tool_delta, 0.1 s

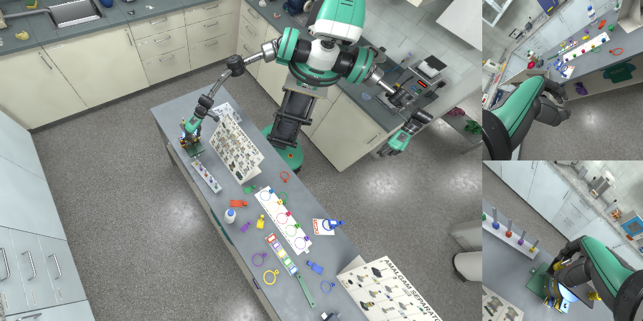R -150 1050 671, 0 100 -6, -72 -4 -70, 22, tips 15 28 124, 24 66 126, 7 66 125, -10 41 63, -22 39 58. L 805 892 553, 0 100 0, 62 0 78, 18, tips 15 -31 124, 23 -64 125, 6 -63 125, -10 -40 66, -22 -39 59. Base. Camera 1214, 9 88 46, 99 -10 0

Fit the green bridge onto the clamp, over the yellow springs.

R501501483500500500501t500500500i500500500m500500500r500500501l500500501 L500500500t500501500i500500500m500500500r500500500l500500500 B500500500
